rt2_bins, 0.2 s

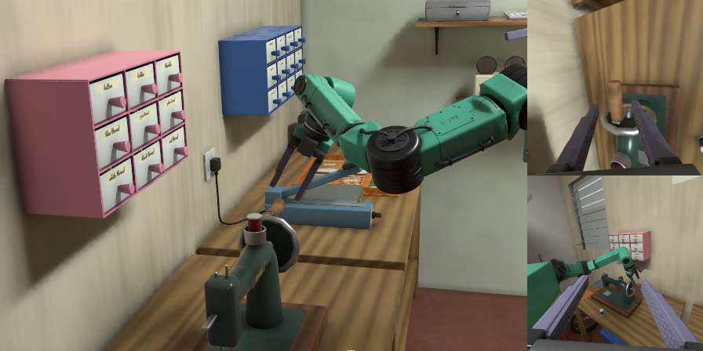R 323 -96 593, 7 100 -7, 98 -8 -21, 80. L 480 432 295, 33 33 -88, -62 -63 -47, 49. Camera -723 1153 752, 84 -46 -29, -49 -87 -4

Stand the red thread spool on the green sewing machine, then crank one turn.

0 128 128 128 128 128 128 0 134 134 112 128 128 128 108
